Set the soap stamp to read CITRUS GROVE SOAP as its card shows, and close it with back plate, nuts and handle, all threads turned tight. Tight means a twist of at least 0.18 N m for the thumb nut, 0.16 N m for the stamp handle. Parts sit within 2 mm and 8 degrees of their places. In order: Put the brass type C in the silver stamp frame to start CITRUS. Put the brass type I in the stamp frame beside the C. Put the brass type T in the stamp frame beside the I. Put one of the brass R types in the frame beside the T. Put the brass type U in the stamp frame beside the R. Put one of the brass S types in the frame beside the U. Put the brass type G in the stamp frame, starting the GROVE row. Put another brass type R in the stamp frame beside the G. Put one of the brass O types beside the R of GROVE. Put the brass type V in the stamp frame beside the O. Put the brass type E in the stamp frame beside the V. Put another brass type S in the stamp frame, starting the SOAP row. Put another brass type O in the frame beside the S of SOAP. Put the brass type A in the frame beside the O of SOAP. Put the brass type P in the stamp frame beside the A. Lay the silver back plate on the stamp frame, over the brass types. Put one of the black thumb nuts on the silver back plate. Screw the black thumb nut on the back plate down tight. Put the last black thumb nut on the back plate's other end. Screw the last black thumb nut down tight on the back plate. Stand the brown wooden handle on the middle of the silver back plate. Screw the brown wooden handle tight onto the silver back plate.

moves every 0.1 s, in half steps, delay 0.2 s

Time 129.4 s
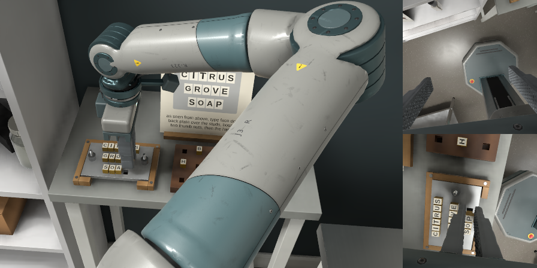C546 R472667389500600500497500400014e545571355 L395598352500600500599500483128e311524348

hold
hold
R501504497500498500500
R502508499
R502514499
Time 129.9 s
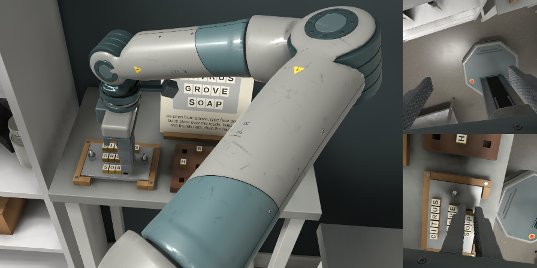C546 R472669389500600500497500400014e545573355 L395598352500600500599500483128e311524348

R500516500
R499518498
R500518500
hold
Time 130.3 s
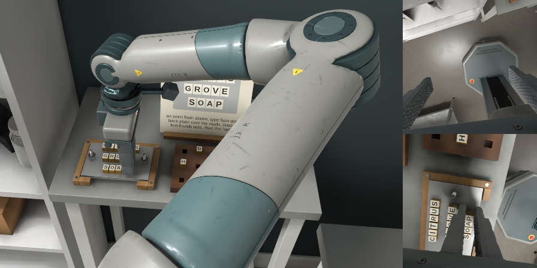C546 R472671389500600500498500400014e545574356 L395598352500600500599500483128e311524348

hold
hold
hold
R499500498502500499510
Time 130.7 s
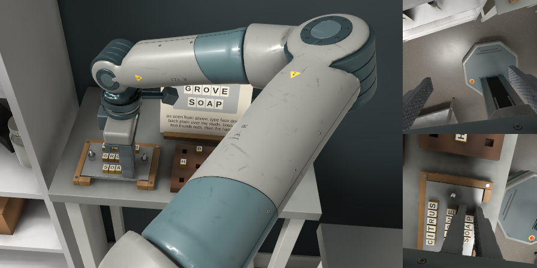C546 R472673389500600499498499400014e545576356 L395598352500600500599500483128e311524348

R499500498502500499505
hold
hold
R501486497e501490497
R501466497e501480495
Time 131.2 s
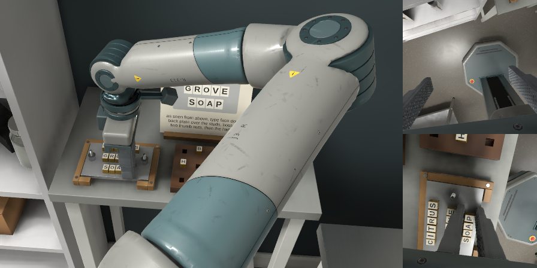C546 R472673389500600500498500400019e545576357 L395598352500600500599500483128e311524348

R503446498500496500500e505468488
R504434500500492500500e505462485
R519428505500486500500
R541422515500482500500
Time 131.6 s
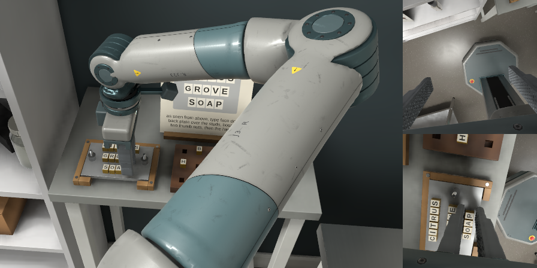C546 R472669389500600500498500400019e545573356 L395598352500600500599500483128e311524348

R571432525500478500500
R599452537500476500500
R617474544500474500500
R627488550500474500500e554518454
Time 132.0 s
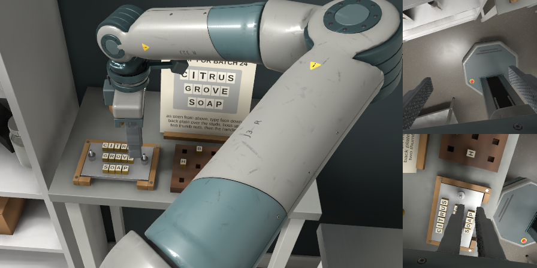C546 R478657391500600500508500400019e549567350 L395598352500600500599500483128e311524348

R630496551500474500500e546522461
R630498551499472498500e540520465
R629498549501470497500e534524471
R629498549501470497500e526522477
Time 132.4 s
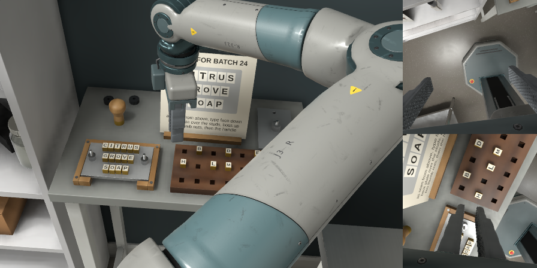C546 R498654400499600500523500403019e559569342 L395598352500600500599500483128e311524348

R630498551502470499500e522522482
R628498552502470499500
R626498555502472499500
R622498560502472499500
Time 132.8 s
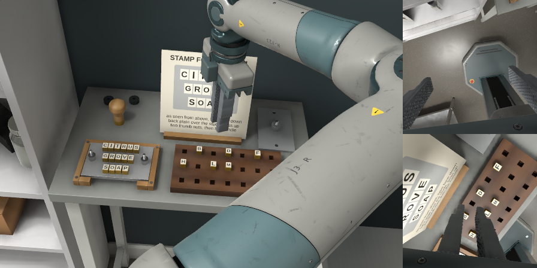C546 R520654408499600499539500408019e565573337 L395598352500600500599500483128e311524348

R615504569501472497500
R604510580501472497500
R582528575501474497500
R554548559503476498500
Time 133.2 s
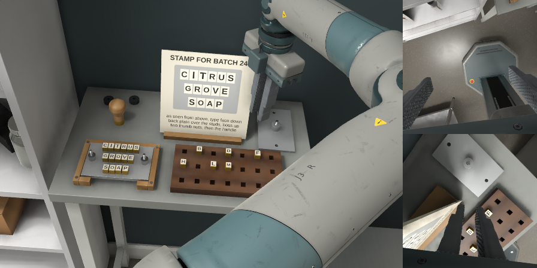C546 R544654420499600499556500417019e564579339 L395598352500600500599500483128e311524348

R528558535503478498500
R512554516503480498500
R503538505501484497500
hold
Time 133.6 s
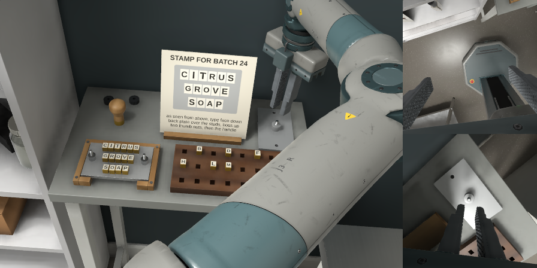C546 R553661429499600499565500424019e560584345 L395598353500600500599500483128e311524348

R497508499
hold
hold
hold
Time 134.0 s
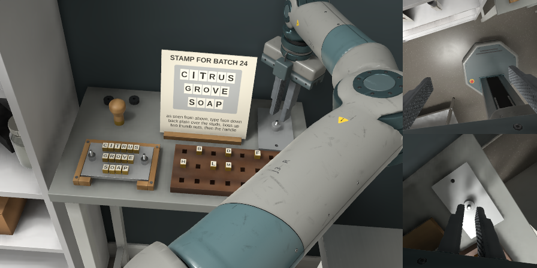C546 R554666430500600500571500429019e560587346 L395598352500600500599500483128e311524348

R497508499500498500513
R497522499
R497536499
R499544498e492520510
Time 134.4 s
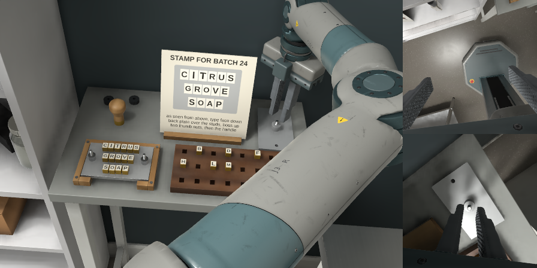C546 R554667430500600500571500429032e560587346 L395598352500600500599500483128e311524348

R499542498
R499532498
R499518498
hold
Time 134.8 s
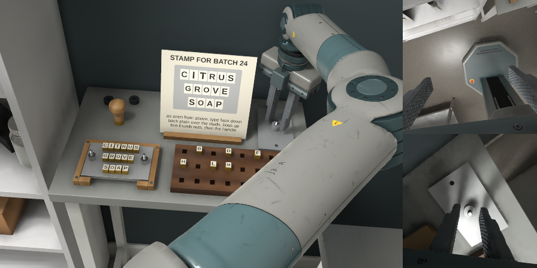C546 R554674430500600499571500430032e559590347 L395598352500600500599500483128e311524348

hold
R498498497
hold
hold
R499498498502500499468
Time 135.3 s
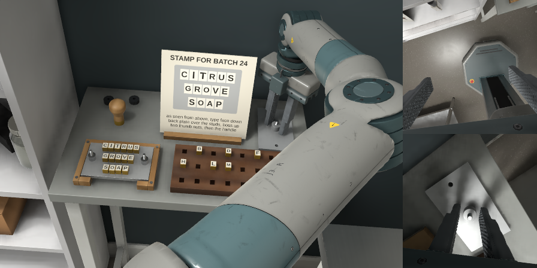C546 R554676430500600500571500430032e559591347 L395598352500600500599500483128e311524348

hold
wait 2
R499488498
R499470498
R498452497500506500500
